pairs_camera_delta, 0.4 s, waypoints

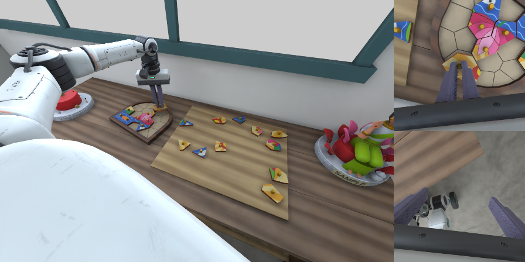R 443 276 167, 0 68 73, 49 64 -59, 128. L -180 -129 708, 0 68 73, -100 5 -5, 10. Base. Head 36 47. Camera 495, 0 -68 -73

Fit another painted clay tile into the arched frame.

R: position x=+0 y=+1 z=+0 | L: position x=+0 y=+8 z=+9 rotation rx=+0.0 ry=-0.1 rz=-0.1 grip=-4 | base forward=+0 left=+0 turn_left=+0.0 | head pan=-0.1 tilt=+0.0
